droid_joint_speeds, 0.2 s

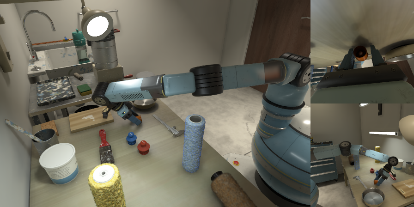R joints -44 83 -63 49 44 107 144, 862 281 22, -50 -36 -78, 59 -81 0, 49. Camera 522 1000 605, 27 -81 -53, -95 -30 -2

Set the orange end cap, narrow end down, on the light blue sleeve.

[-0.33, -0.33, -0.02, 0.89, 0.30, -0.90, -0.29, 0.48]
